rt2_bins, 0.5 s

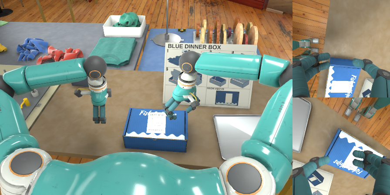R 445 -121 166, 0 9 -100, -51 86 7, 51, tips 0 -35 131, 12 33 132, -12 34 132. L 426 178 181, 14 11 -98, 98 10 15, 50, tips 0 34 131, 12 -33 132, -12 -33 132. Base. Camera -196 -77 805, 75 10 -65, 9 -99 -5

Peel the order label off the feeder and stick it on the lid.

0 133 73 153 144 127 128 154 128 128 128 128 128 128 128 128 128 128 128 128 128 128 128 153 128 128 128 128 128 128 128 128 128 128 128 128
